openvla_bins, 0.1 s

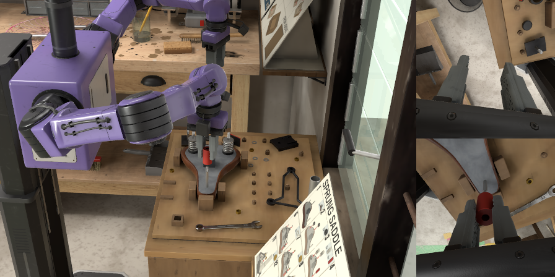R -2 38 1499, -1 85 52, 95 18 -27, 22. L 24 -232 1800, -1 85 53, -49 46 -74, 44. Base. Camera 1793, 1 -85 -53

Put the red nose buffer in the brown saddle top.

128 132 131 128 128 128 45 128 128 128 128 128 128 120 128 128 128
